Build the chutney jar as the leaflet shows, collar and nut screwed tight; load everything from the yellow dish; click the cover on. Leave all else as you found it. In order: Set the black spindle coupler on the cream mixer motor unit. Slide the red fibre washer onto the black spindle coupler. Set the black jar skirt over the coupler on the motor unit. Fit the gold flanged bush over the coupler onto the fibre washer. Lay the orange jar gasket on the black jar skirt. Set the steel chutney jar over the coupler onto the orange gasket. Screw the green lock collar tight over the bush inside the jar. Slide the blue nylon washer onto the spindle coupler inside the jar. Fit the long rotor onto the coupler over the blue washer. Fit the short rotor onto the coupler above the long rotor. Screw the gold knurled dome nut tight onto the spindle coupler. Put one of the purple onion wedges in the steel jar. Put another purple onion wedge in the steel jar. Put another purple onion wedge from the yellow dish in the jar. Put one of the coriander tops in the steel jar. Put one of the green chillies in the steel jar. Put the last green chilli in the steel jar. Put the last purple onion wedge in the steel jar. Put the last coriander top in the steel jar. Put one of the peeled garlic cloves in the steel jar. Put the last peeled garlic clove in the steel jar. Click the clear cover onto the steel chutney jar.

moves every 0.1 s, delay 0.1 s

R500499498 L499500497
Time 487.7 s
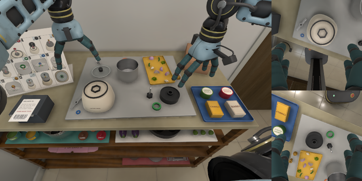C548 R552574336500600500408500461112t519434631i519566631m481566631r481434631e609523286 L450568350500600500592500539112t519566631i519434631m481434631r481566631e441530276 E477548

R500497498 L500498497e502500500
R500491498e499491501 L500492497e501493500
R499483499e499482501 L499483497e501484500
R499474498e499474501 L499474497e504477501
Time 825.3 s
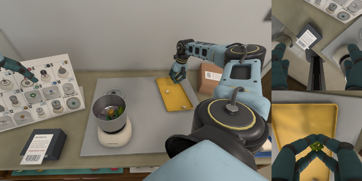C546 R562633401500600500599500514000t519494631i519507631m481506630r481494631e580554329 L406568319500600500569500573112t519566631i519434631m481434631r481566631e428531247 E454546

hold
R499498498
hold
hold
R496492494500501500500
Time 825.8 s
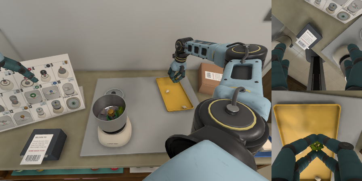C546 R561632401500600500599500514000t519494631i519507631m481506630r481494631e580554329 L406568319500600500569500573112t519566631i519434631m481434631r481566631e428531247 E454546

R489485489500502500500
R477477478500504500500
R464472467500506500500
R453468457500509500500
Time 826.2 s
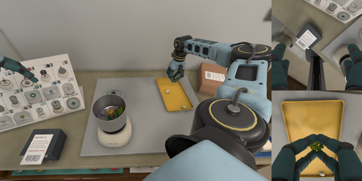C546 R555627396500600500599500511000t519494631i519507631m481506630r481494631e584553326 L406568319500600500569500573112t519566631i519434631m481434631r481566631e428531247 E454546

R445465450500510500500
R441464447500511500500
R439463445499511500500
R439463444499511500500
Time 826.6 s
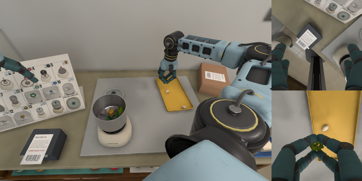C546 R537616381500600501600500500000t519494631i519507631m481506630r481494631e588551323 L406568319500600500569500573112t519566631i519434631m481434631r481566631e428531247 E454546

R439463444499512500500
R439464444499512500500
R439464444499512501500
R439464444499511501500
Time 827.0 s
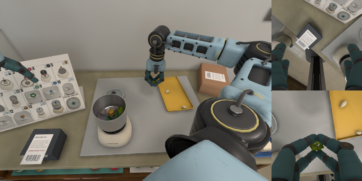C546 R518605364500600501599500487000t519494631i519507631m481506630r481494631e585551326 L406568319500600500569500573112t519566631i519434631m481434631r481566631e428531247 E454546

R438463443499511501500
R438463443499511500500e458497529
R438464443499511500500e450494530 Le501501501
R438470443499511500500e444491529
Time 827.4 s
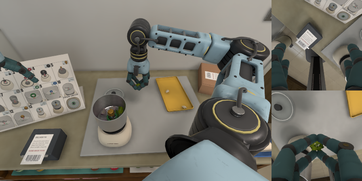C546 R499594347500600501597500475000t519494631i519507631m481506630r481494631e574551334 L406568319500600500569500573112t519566631i519434631m481434631r481566631e428531247 E454546

R440478444499511500500
R449496452499510500500
R461513462499508500500
R475523476
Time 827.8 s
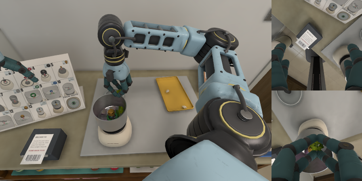C546 R483590333501600501594500465000t519494631i519507631m481506630r481494631e558548341 L406568319500600500569500572112t519566631i519434631m481434631r481566631e429531248 E454546

R487523486
R495516493
hold
hold
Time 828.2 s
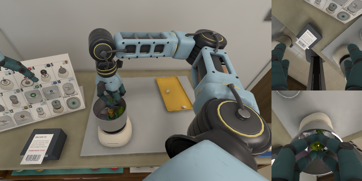C546 R480596330500600500593500463000t519494631i519507631m481506630r481494631e554550342 L407568319500600500569500573112t519566631i519434631m481434631r481566631e429531248 E454546

R500501498
hold
hold
hold
Rt500500499i500499499m500499499r500501499
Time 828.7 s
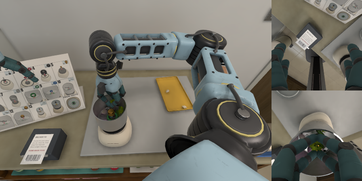C546 R480597329500600500593500463000t519494631i519507631m481506630r481494631e554550342 L406568319500600500569500573112t519566631i519434631m481434631r481566631e429531248 E454546

Rt500492500i500507500m500507500r500492500
Rt500487500i500513500m500513500r500487500
Rt500488501m500512501r500488501
hold
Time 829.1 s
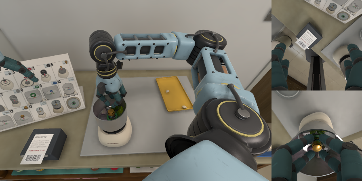C546 R480597329500600500593500463017t519483631i519516631m481516631r481484631e554550342 L406568319500600500569500573112t519566631i519434631m481434631r481566631e429531248 E454546

Rr500496500
Rt500499500m500502500
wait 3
R500493499
R500487499
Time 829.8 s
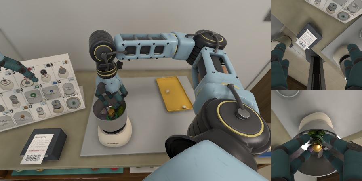C546 R480597329500600500593500463023t519480631i519520631m481520631r481480631e554550342 L406568319500600500569500573112t519566631i519434631m481434631r481566631e429531248 E454546

R500483498
R500483498
R500488498
hold
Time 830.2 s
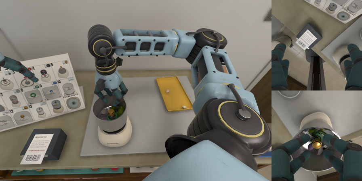C546 R480592330500600500593500463023t519480631i519520631m481520631r481480631e554549342 L406568319500600500569500573112t519566631i519434631m481434631r481566631e429531248 E454546

hold
R500498498
hold
hold
Ri500501500
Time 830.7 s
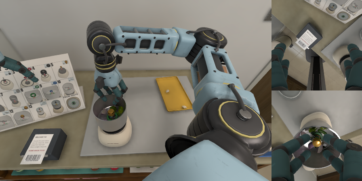C546 R480591329500600500593500463023t519480631i519520631m481520631r481480631e554549342 L406568319500600500569500573112t519566631i519434631m481434631r481566631e429531248 E454546

Rt500493502i500507502m500507502r500493502
Rt500478504i500522504m500522504r500479504
Rt500464502i500536502m500534502r500464502
Rt500464498i500538499m500538498r500465499
Rt500475496i500528496m500528496r500472496
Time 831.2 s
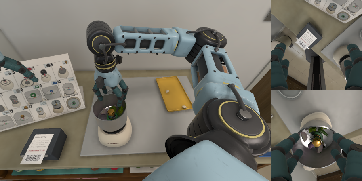C546 R480591329500600500593500463089t519446634i519551635m481550634r481450634e554549342 L406568319500600500569500573112t519566631i519434631m481434631r481566631e429531248 E454546

hold
hold
hold
R503496501t500505500i500494500m500494500r500506500
R508493505501501500500t500512500i500488500m500488500r500512500
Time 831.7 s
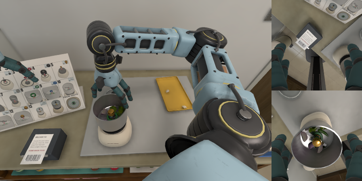C546 R480591329500600500593500463112t519434631i519566631m481565631r481435631e554549342 L406568319500600500569500573112t519566631i519434631m481434631r481566631e429531248 E454546

R517493513501503499500i500488500m500488500r500512500
R525496520502504499500t500510500i500489500m500489500r500511500
R535503527503505498500t500510500i500489500m500489500r500511500
R541510532504506497500t500510498i500489496m500489496r500511496
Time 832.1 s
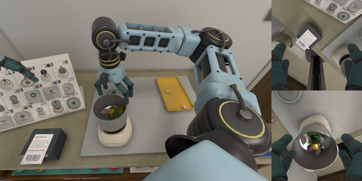C546 R485589334501600501592500460087t519448632i519552631m481551631r481449631e561549340 L407568319500600500569500573112t519566631i519434631m481434631r481566631e429531248 E454546

R545517535504506497500t500510492i500489491m500489491r500511491
R546523537504507496500t500513485i500485484m500485484r500515484
R546527536504507496500t500515483i500485484m500485484r500515484
R546529536504507497500t500512487i500488487m500488487r500512487
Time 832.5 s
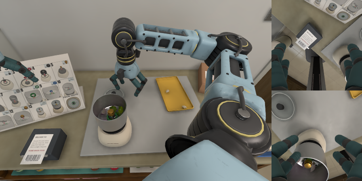C546 R498595346504600504589499454055t519464621i519535621m481535621r481465621e573551334 L406568319500600500569500573112t519566631i519434631m481434631r481566631e429531248 E454546

R546530536504507497500t500509491i500491491m500492491r500508491
R547531536504506497500t500508496i500492495m500492495r500508495
R547530536505506497500t500501499i500498499m500499499r500502499
R547530537505507497500t500505497i500492496m500492496r500508496
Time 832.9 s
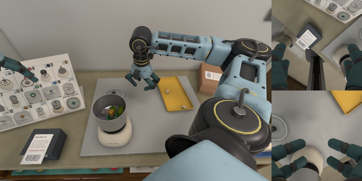C546 R513605358507599507585498448030t519477610i519524610m481524610r481476610e582551328 L406568319500600500569500573112t519566631i519434631m481434631r481566631e429531248 E454546

R546530537505507497500t500502499i500498499m500498499r500502499
R546530537505507497500t500506497i500492495m500492495r500508495
R546530536505506497500t500499501i500500501m500500501r500500501
R546530536505506497500t500502499i500495498m500495498r500505498
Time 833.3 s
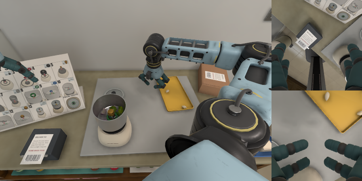C546 R527614370511599511581498441021t519481607i519518607m481518607r481482607e587551324 L406568319500600500569500573112t519566631i519434631m481434631r481566631e428531248 E454546

R546530536505506497500t500499501i500502502m500502502r500498502
R545530536505507498500t500500501
R543529535505506498500
R540527531505506498500
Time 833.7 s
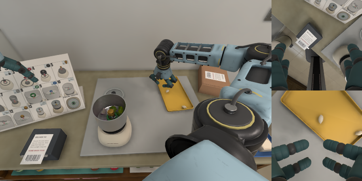C546 R541624381514598514577498436023t519480609i519519608m481519609r481481608e588551323 L406568319500600500569500573112t519566631i519434631m481434631r481566631e428531248 E454546

R532525526
R524523519504503499500
R515520512503502499500
R508516507
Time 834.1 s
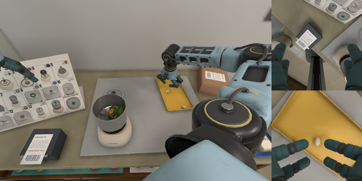C546 R551632390516597517574499432023t519480609i519520609m481520609r481480609e587552324 L406568319500600500569500573112t519566631i519434631m481434631r481566631e428531247 E454546

R504510503
R502505500
hold
hold
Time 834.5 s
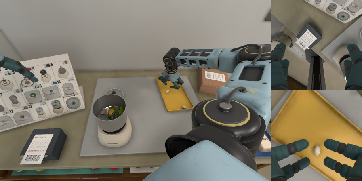C546 R553636391517597518573500432023t519480609i519520609m481520609r481480609e586552324 L406568319500600500569500573112t519566631i519434631m481434631r481566631e428531247 E454546

hold
R501506497500504500500
R502514496500507500500
R502520496500507500500
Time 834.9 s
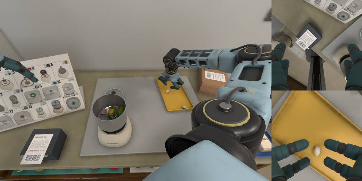C546 R553638391518597517571500430023t519480609i519520609m481520609r481480609e585553325 L406568319500600500569500573112t519566631i519434631m481434631r481566631e428531248 E454546

R502522497500506500500
R502521497
R501518498
R500512498
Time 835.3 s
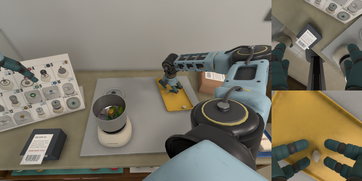C546 R554645390518597516567499426023t519480609i519520609m481520609r481480609e583554327 L406568319500600500569500573112t519566631i519434631m481434631r481566631e428531247 E454546

hold
hold
hold
hold
Rt500505500i500495500m500495500r500505500
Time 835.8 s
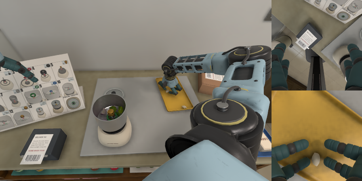C546 R554646390518597516567500426023t519480609i519520609m481520609r481480609e583555327 L406568319500600500569500573112t519566631i519434631m481434631r481566631e428531248 E454546

hold
Rt500505500i500495500m500495500r500505500
Rt500505500i500495500m500495500r500505500
Rt500505500i500495500m500495500r500505500
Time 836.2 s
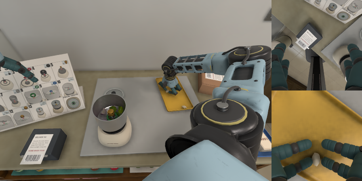C546 R554646390518597516567500426012t519486609i519514609m481514609r481486609e583555327 L406568319500600500569500573112t519566631i519434631m481434631r481566631e428531248 E454546

Rt500505500i500495500m500495500r500505500
Rt500505500i500495500m500495500r500505500
Rt500505500i500495500m500501500r500499500
Rt500505500i500495500
